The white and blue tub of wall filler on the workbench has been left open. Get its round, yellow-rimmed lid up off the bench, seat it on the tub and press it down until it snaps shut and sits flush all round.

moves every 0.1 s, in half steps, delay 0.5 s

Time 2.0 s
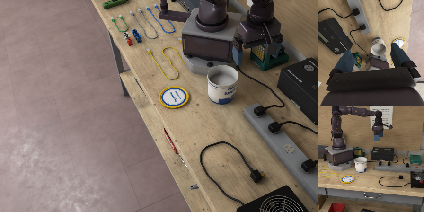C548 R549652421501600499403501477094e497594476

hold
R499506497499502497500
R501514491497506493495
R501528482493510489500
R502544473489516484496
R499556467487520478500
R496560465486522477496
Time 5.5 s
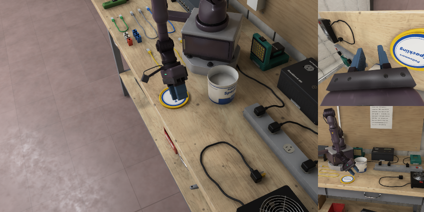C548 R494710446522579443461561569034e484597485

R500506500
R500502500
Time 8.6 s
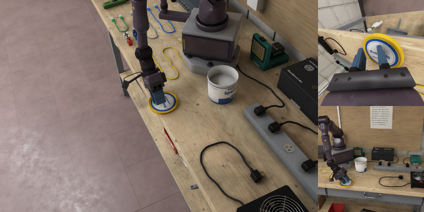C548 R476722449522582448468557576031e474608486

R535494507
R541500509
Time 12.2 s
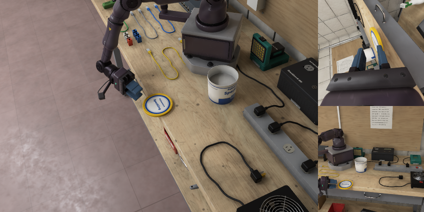C548 R456719458575521437487598517031e458644496

R502508501
hold
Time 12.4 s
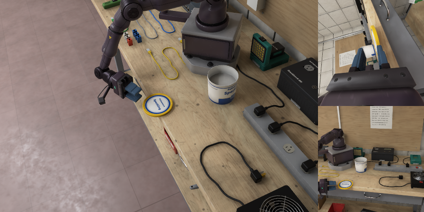C548 R456722459580510440493599508031e458654497

hold
R505500496
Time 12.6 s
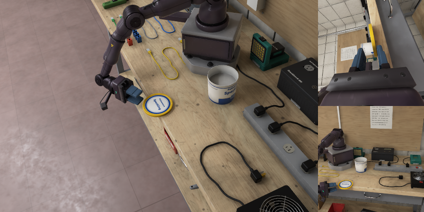C548 R457726459583501444499600501031e459662497

R510500492
R517500487
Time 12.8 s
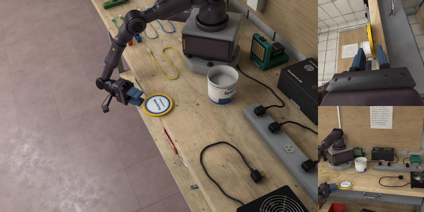C548 R457726459583500444500600500031e459665497

R523500486
R520500486
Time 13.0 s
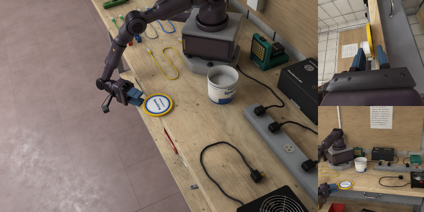C548 R457726459583500444500600500031e459665497

R512500491
R505500496
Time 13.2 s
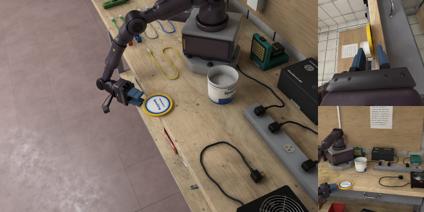C548 R458726458583500444500600500031e459664496

R501500498
R500500500500500500469
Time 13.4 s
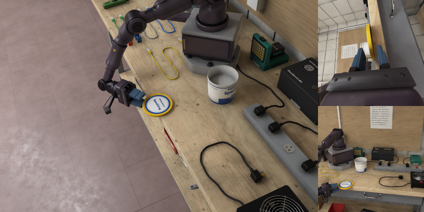C548 R461726456583500444500600500031e459663495

hold
hold
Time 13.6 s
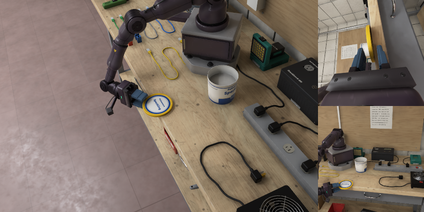C548 R462726455583500444500600500031e459662494

R500500500
hold
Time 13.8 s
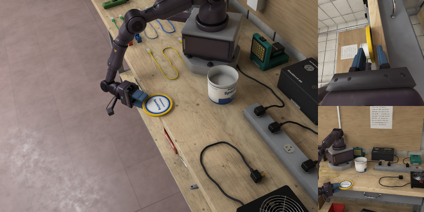C548 R462726455583500444500600500031e459662494

hold
R500488500
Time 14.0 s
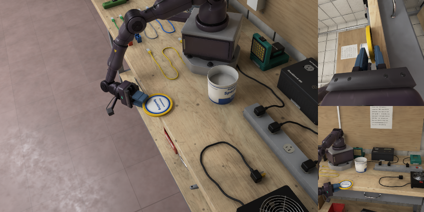C548 R462726455583500444500600500009e459662494

R502474501
R507450500500498500500
R516430500500494500500
R535418500501486503500
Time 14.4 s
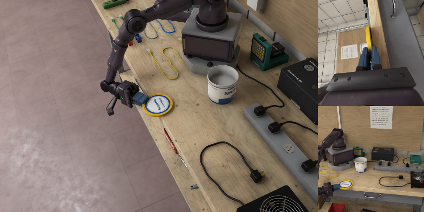C548 R462726455583500444500600500008e459662494

R555414503501482505500
R569416502501478505500
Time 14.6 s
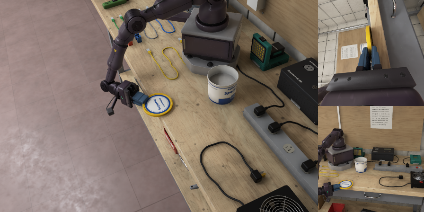C548 R463725455583500444500600500008e459659494

R578426503503476507500
R588438502503476507500
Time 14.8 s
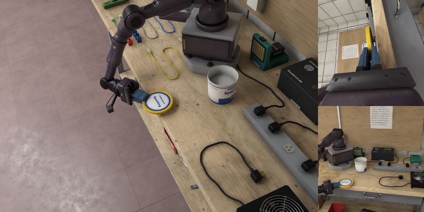C548 R464718455583501445499600500008e458650493

R594448503500476507500
R599456502500474507500
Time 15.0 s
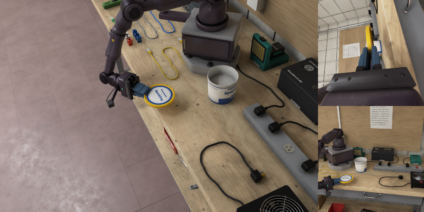C548 R468709455586502450498600501008e460639491

R602464501503474507500
R601474503503476507500
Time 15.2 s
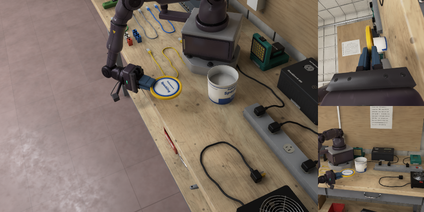C548 R476701455590505456495600501008e463628488

R597484503503478507500
R590494503501480505500
